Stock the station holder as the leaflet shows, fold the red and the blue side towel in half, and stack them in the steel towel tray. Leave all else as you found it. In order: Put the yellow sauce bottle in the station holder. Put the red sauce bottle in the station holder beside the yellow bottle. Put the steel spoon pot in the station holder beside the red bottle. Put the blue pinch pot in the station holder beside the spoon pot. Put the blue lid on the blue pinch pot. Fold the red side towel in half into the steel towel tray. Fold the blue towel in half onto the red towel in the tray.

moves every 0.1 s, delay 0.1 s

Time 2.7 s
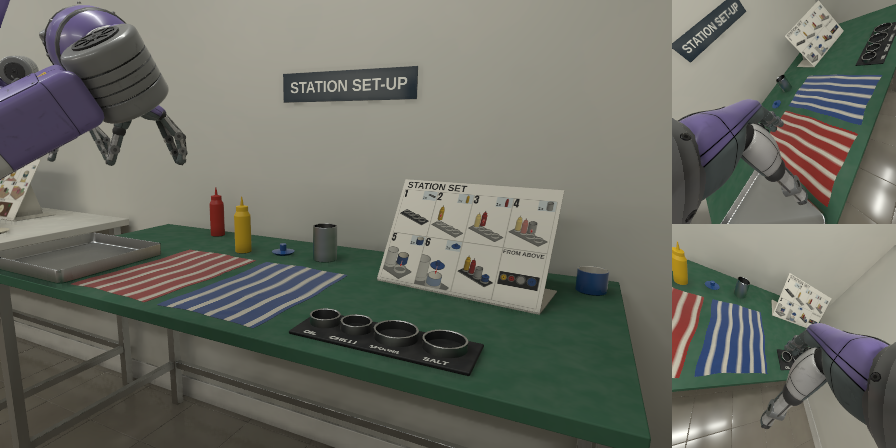C510 R407508475500600500589500546096t515488623i521606624m504606625r487607622e427479403 L341511547500600500411500454096t515512623i521394624m504394625r487396622e280525530

Li502500500m502500500r502561468
Lr503550450
Lr503522454
hold
Lr500500492
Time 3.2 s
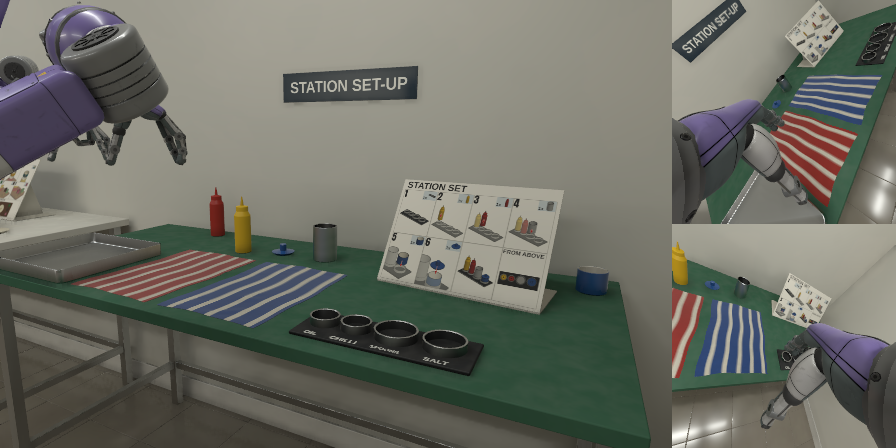C510 R407508475500600500589500546096t515488623i521606624m504606625r487607622e427479403 L341511547500600500411500454096t515512623i523394624m506394625r490460568e280525530

Lr500500498
hold
Ri501500500r500487501 Lr500500499
Ri502500500m501500500r500460494
Ri502500500m502500500r502440468
Rm502500500r503451451
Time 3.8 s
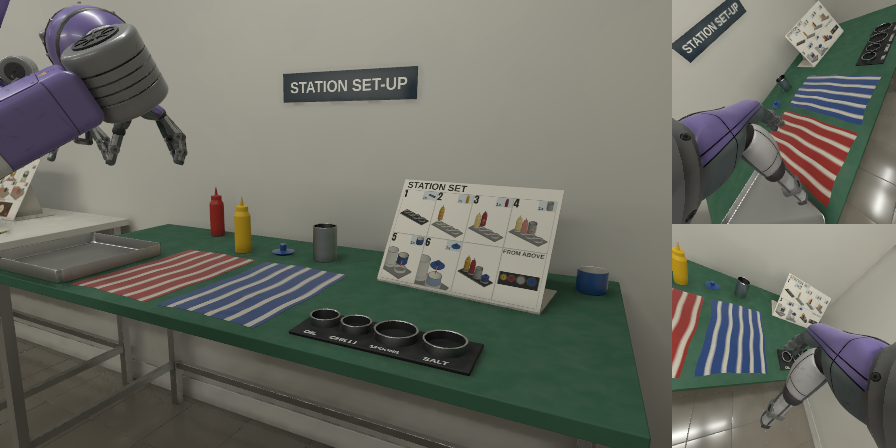C510 R407508475500600500589500546096t515488623i523605624m505606625r487576619e427479403 L341511547500600500411500454096t515512623i523394624m506394625r490460566e280525530

Rr503478454
hold
hold
hold
hold
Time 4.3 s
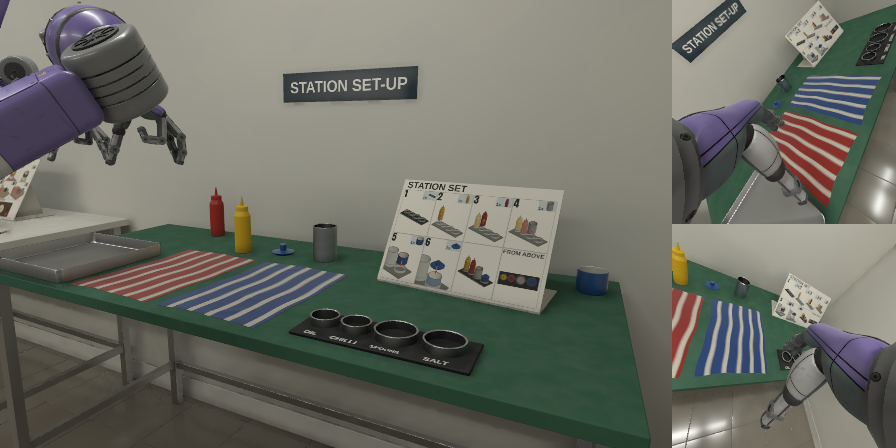C510 R407508475500600500589500546096t515488623i523606624m506606625r490541567e427479403 L341511547500600500411500454096t515512623i523394624m506394625r490460566e280525530

L501500500
L503501501499500500500
L504502502
L506503503498500499500e504502502
L507503504498500498500e506505503
L509504505498501498500e506505503
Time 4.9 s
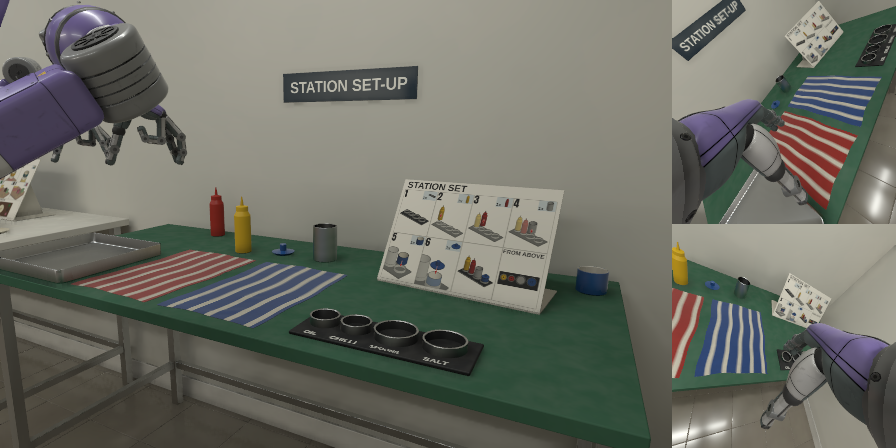C510 R407508475500600500589500546096t515488623i523606624m506606625r490541567e427479403 L344512548501600498411500454096t515512623i523394624m506394625r490460566e282525531

L511505505498501498500e506505503
L513505505497501498500e506504503
L514506506497500498500e509504504
L516506506497501498500e511504505
L517506506497501498500e511504505
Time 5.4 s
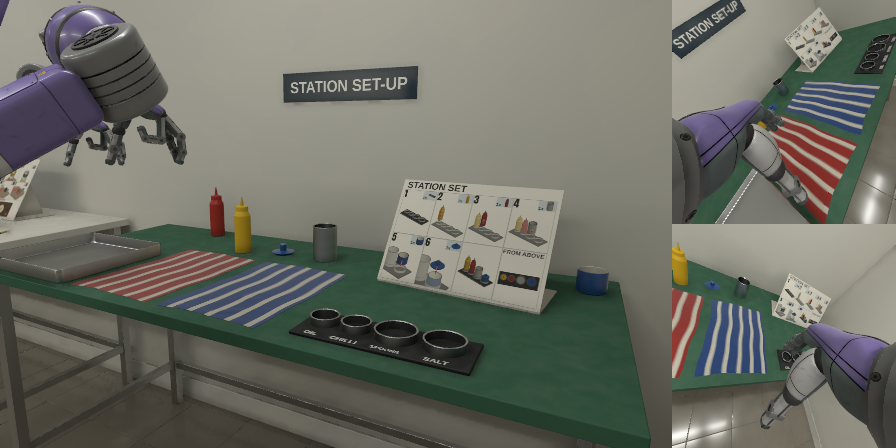C510 R407508475500600500589500546096t515488623i523606624m506606625r490541567e427478403 L351515551504600493411500455096t515512623i523394624m506394625r490460566e286527533

L519506506497501498500e511502505
L521506506498501498500e511500505
L522506505498501499500e514501506
L523505505498502499500e514501506
L524504505498502499500e515500506
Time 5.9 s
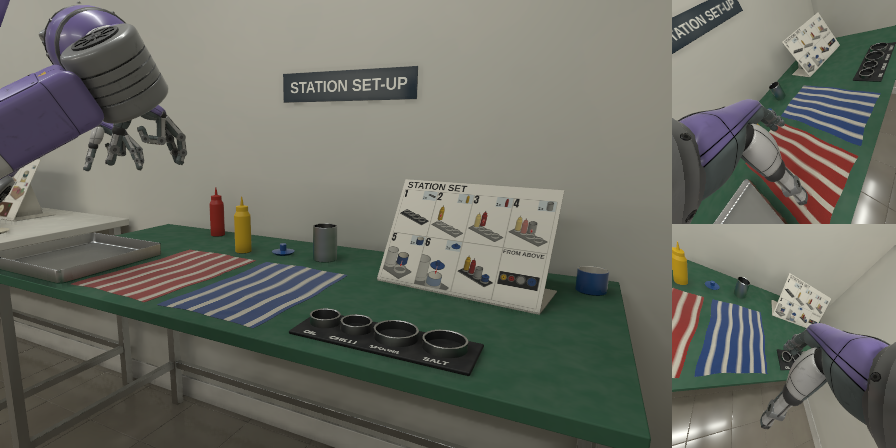C510 R407508475500600500589500546096t515488623i523606624m506606625r490541567e427479403 L362518553506599488410500457096t515512623i523394624m506394625r490460566e292527535

L524504505499501499500e513499505
L524504504e513497505
L525503504500501500500e513496505
L524502504
L523501505501501500500e515494505
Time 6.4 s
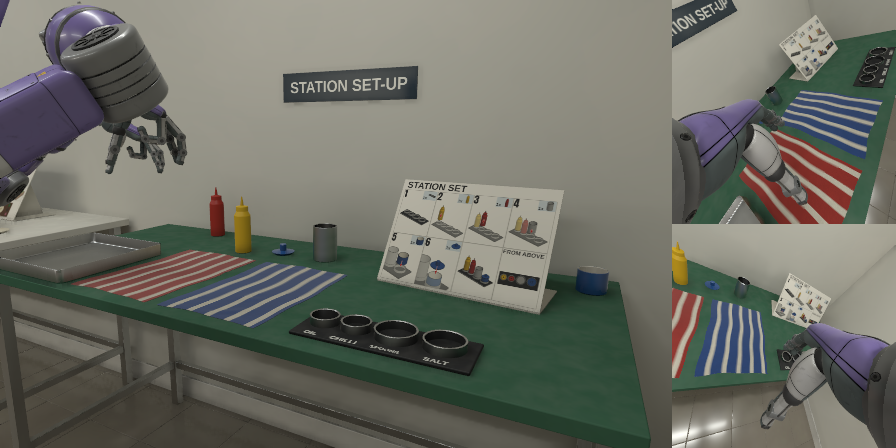C510 R407508475500600500589500546096t515488623i523606624m506606625r490541567e427479403 L374519555506599486409500459096t515512623i523394624m506394625r490460566e299525538

L521501505502500501500e512492504
L520501505e509491503
L518500505502499501500e509489503
L517499505503499501500e509488503
L515498506503499501500e506488502
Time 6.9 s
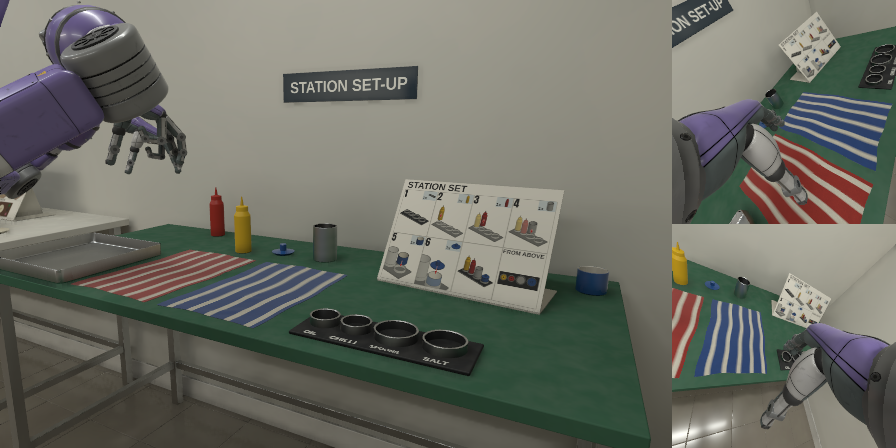C510 R407508475500600500589500546096t515488623i523606624m506606625r490541567e427479403 L384520557504599490409499459096t515512623i523394624m506394625r490460566e306520539

L512499506503499501500e504490501
L510499506503498501500e504491501
L509499507504498502500e504490501
L507498507e503490501
L505497506503499501500e502490501
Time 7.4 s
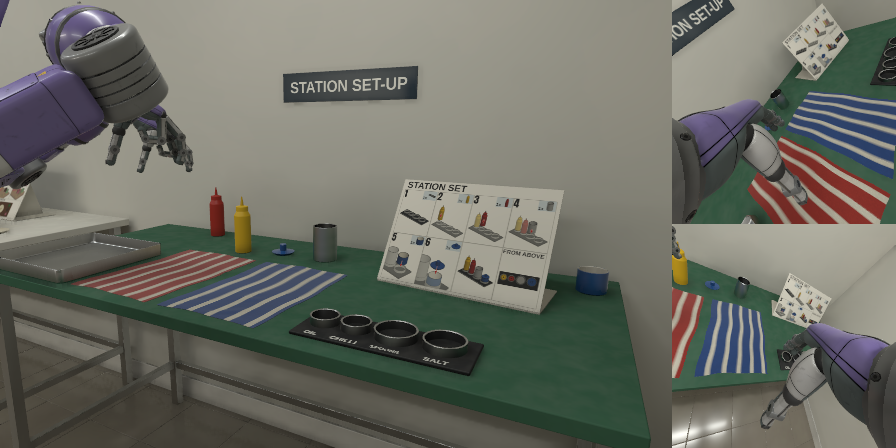C510 R407508475500600500589500546096t515488623i523606624m506606625r490541567e427479403 L389519560501600495410499457096t515512623i523394624m506394625r490460566e308515540

L504498505503498501500e501492501
L504498505503498501500e501494501
L503499504e501496501
L502499504501499500500e500497501
R500500500 L501499503501499500500e500498500
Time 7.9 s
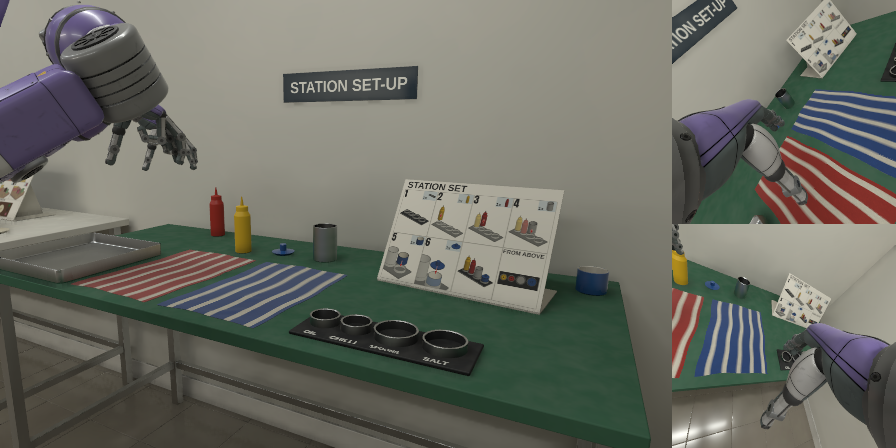C510 R407508475500600500589500546096t515488623i523606624m506606625r490541567e427478403 L391518563500600499411500454096t515512623i523394624m506394625r490460566e309512540

Le500499500
hold
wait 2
R498501501500500501500
R495503502501500505500
R491507503502500509500e503506499
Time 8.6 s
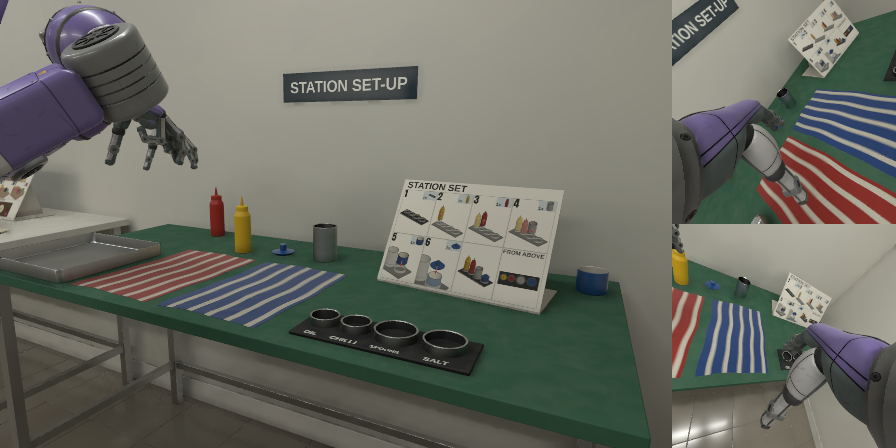C510 R406509475497600501589502546096t515488623i523606624m506606625r490541567e427479403 L391518563500600500411500454096t515512623i523394624m506394625r490460566e309511540

R487509504503500514500e505508497
R481511504503501519500e506509497
R475511505504502524500e507511497
R470510506504503529500e508514498 Le498497500
R466507506504505534500e510517496
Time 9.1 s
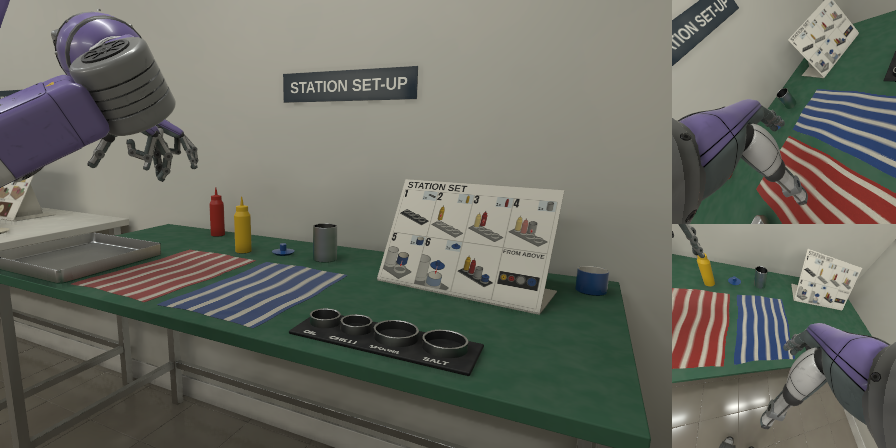C510 R394514478463592508584530545096t515488623i523606624m506606625r490541567e430484402 L391518563500600500411500454096t515512623i523394624m506394625r490460566e309512540

R463501506503508539500e511520495
R461495505501510543500e510520495
R460485505499512549500e511524494
R464474505497515553500e511526493
R471463506493517558500e511529492
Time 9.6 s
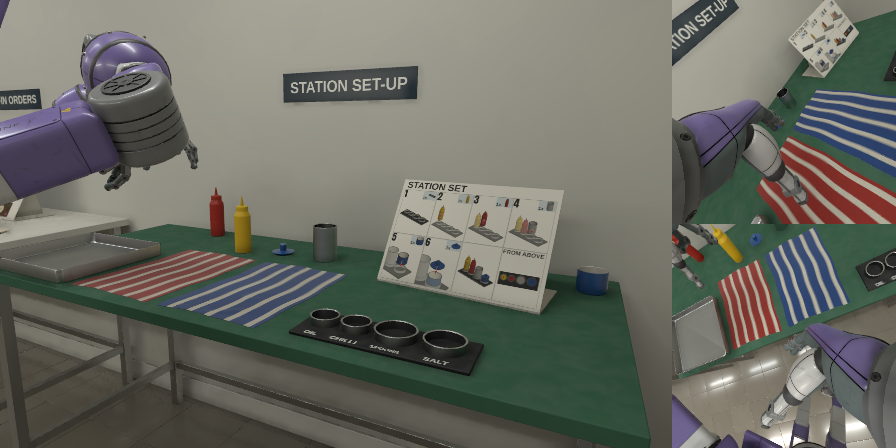C510 R373507482411538525545583534096t515488623i523606624m506606625r490541567e435495399 L391518563500600500411500454096t515512623i523394624m506394625r490460566e309511540

R483455508489518561500e510529491
R498448511485520565500e510533489
R516445513480520568500e509533487
R534447516476519571500e507531487
R550453519475518569500e506526484
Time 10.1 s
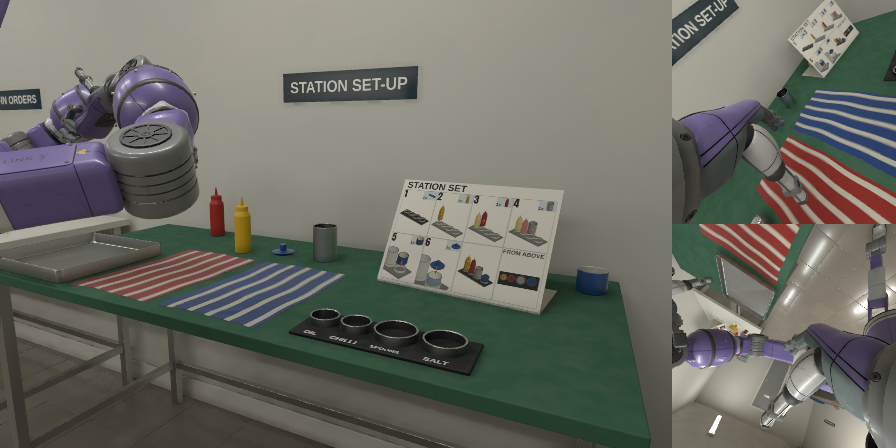C510 R376477490436450558445583511096t515488623i523606624m506606625r490541567e440510393 L391518563500600500411500454096t515512623i523394624m506394625r490460566e309511540

R560464521474518566500e505520483
R565477520475518561500e504510482
R568487518476519557500e503501482
R568499514477520551500e502494482
R569511510477522550500e502493481
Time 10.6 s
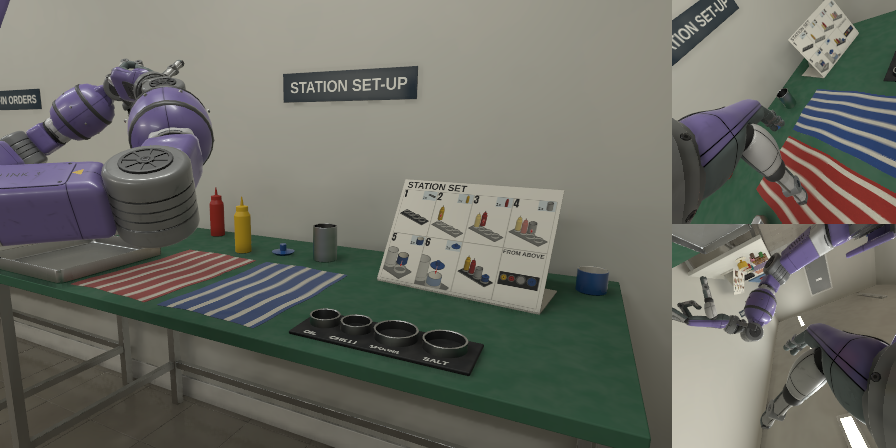C510 R412466499521456587402497522096t515488623i523606624m506606625r490541567e441513384 L391518563500600500411500454096t515512623i523394624m506394625r490460566e309511540

R569523503476523549500e501489481
R567534496475524548500e501490479
R560540487477524546500e500489480
R554544478478525545500e500492480
R547542470481525544500e499492482
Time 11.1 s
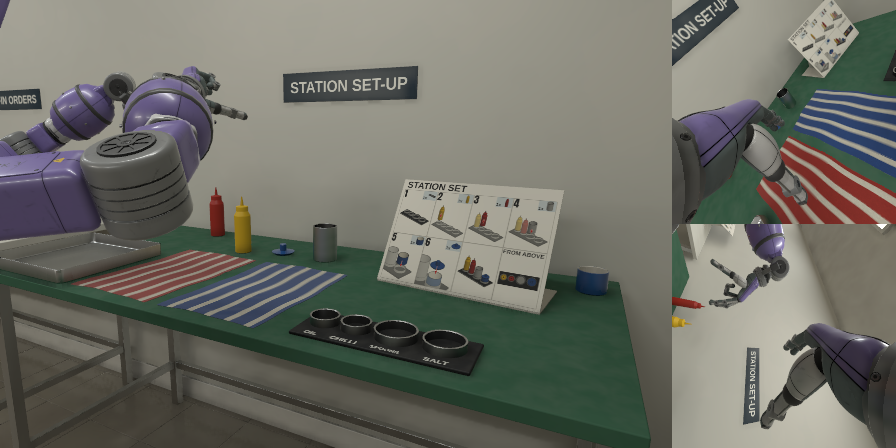C510 R446486494564528572449446567096t515488623i523606624m506606625r490541567e441508374 L391518563500600500411500454096t515512623i523394624m506394625r490460566e309511540

R539539465484526543500e499494484
R531532461488527540500e499491486
R525530458489528538500
R518525458491527534500
R512522458492526530500
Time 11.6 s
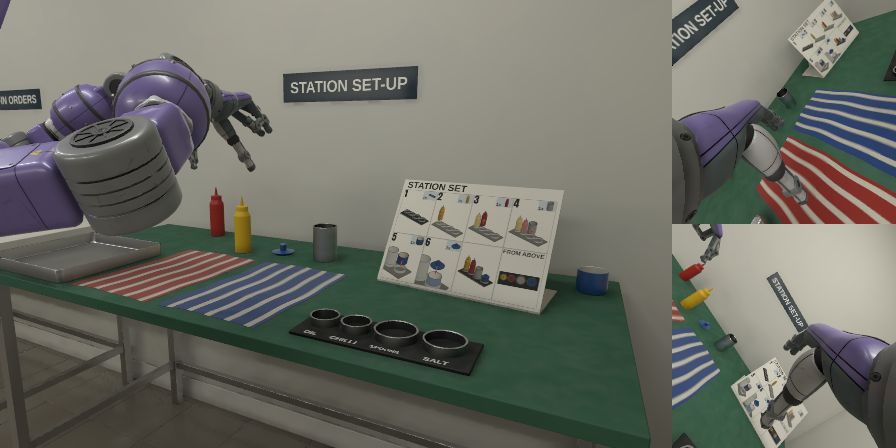C510 R460505472547581533526451583096t515488623i523606624m506606625r490541567e440506366 L391518563500600500411500454096t515512623i523394624m506394625r490460566e309511540

R507520458493525527500
R504517460493524524500
R501514462493522521500
R499511465493520518500
R497509468494518515500
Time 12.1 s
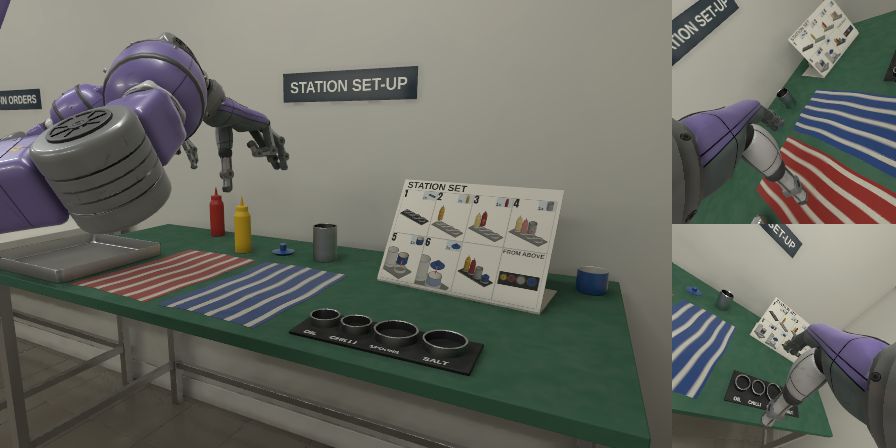C510 R460515451518598510573480566096t515488623i523606624m506606625r490541567e439504361 L391518563500600500411500454096t515512623i523394624m506394625r490460566e309511540

R497508473494516512500
R497506477495513510500e500501499
R497504481496511508500e500502498
R497503486497508506500
R498502490497505504500
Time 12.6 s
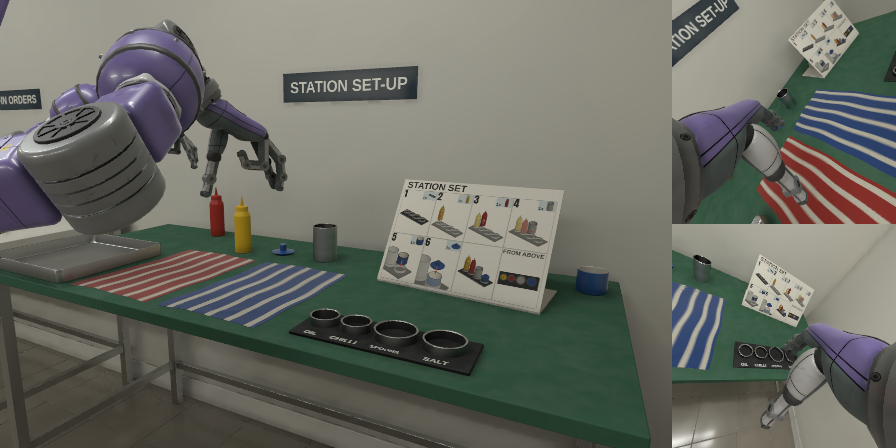C510 R457518439501600502588498548096t515488623i523606624m506606625r490541567e438504359 L391518563500600500411500454096t515512623i523394624m506394625r490460566e309511540

R499500495
R500500498499501500500
hold
hold
hold
B502502501
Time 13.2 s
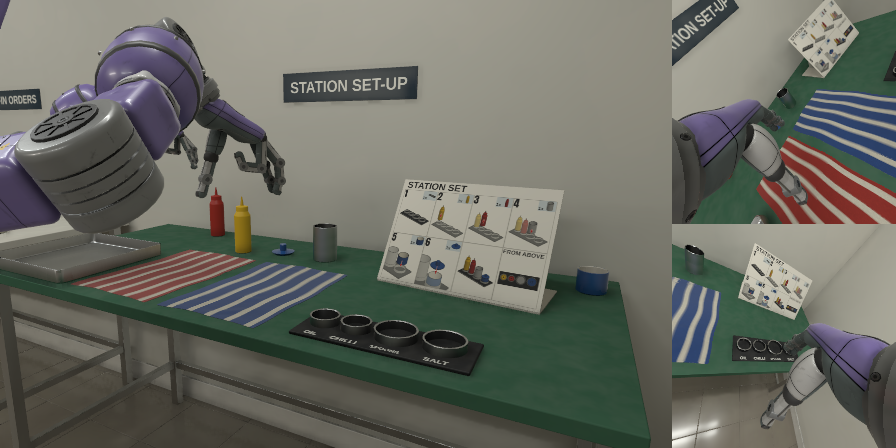C510 R457518438500600500589500546096t515488623i523606624m506606625r490541567e438503358 L391518563500600500411500454096t515512623i523394624m506394625r490460566e309511540

B507505504
B513510507
B519515510
B524520512
B529524515
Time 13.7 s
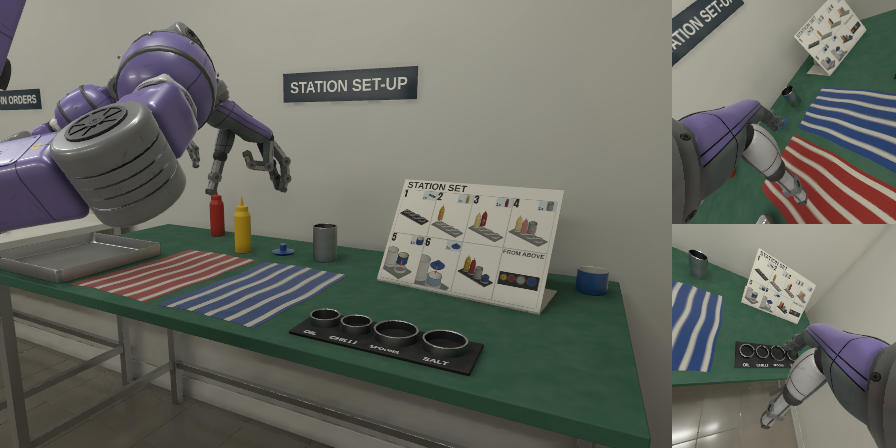C510 R460518449500600500587500549096t515488623i523606624m506606625r490541567e443503370 L391518573500600500413500451096t515512623i523394624m506394625r490460566e309511548

B533528518
B537531521
R500501501 B541535522
B544537524
B546538525
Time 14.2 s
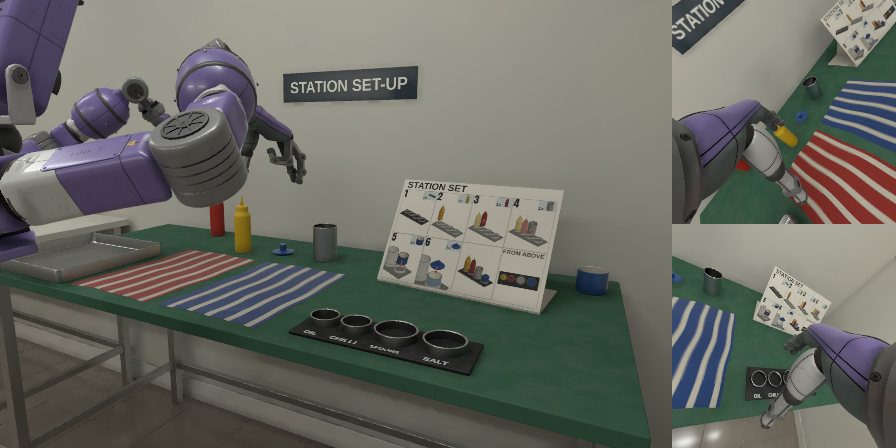C510 R466518483500600500584500555096t515488623i523606624m506606625r490541567e455503403 L388518602500600500416500445096t515512623i523394624m506394625r490460566e308511570

B548540526
B548541526
B549541526
B548540526
B547540526
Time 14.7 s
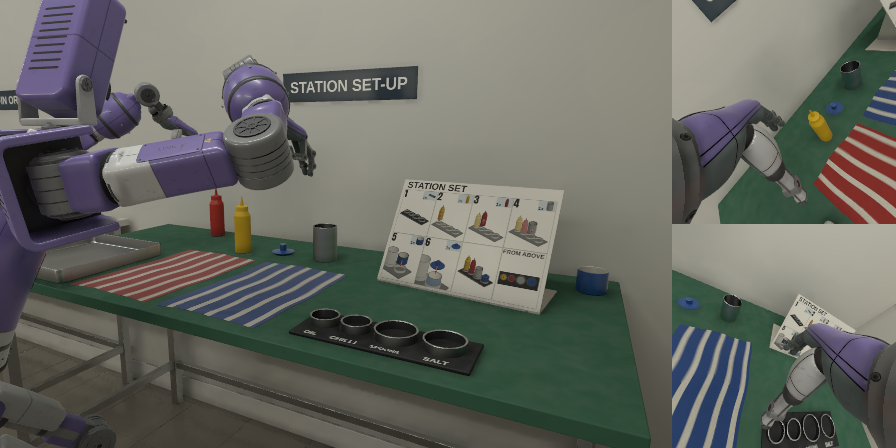C510 R470518527500600500578500563096t515488623i523606624m506606625r490541567e467503446 L381518637500600500422500437096t515512623i523394624m506394625r490460566e305511599

B544537524
B543535523
B539532521
B536530519
B531526516
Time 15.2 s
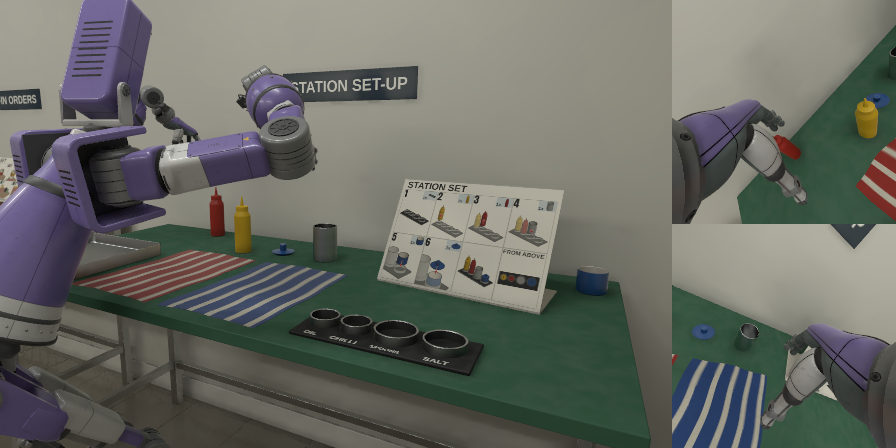C510 R471518564500600500573500569096t515488623i523606624m506606625r490541567e474503482 L373518667500600500427500431096t515512623i523394624m506394625r490460566e301511622

B526522514
B521517512
B515512508
B509507505
hold
